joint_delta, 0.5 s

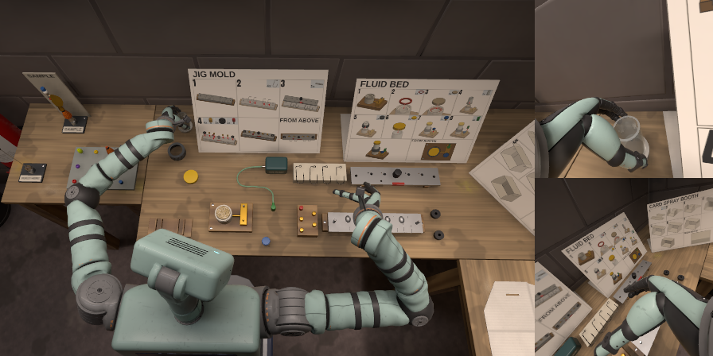R joints 3 87 68 129 -140 135 -102, 382 -394 279, 62 50 -60, 32 -87 -39, 81, tips 13 -10 103, 18 89 104, 3 90 105. L joints 86 45 -58 81 67 -84 125, 718 124 52, 27 -38 -88, -82 -57 -1, 61, tips 12 -3 104, 20 -76 105, 5 -76 105. Torso joints 155. Base. Camera 43 -186 1187, 38 1 -93, 1 -100 0

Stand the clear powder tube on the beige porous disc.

L500500500500500500500482t500492500i500511500m500510500 B500500500
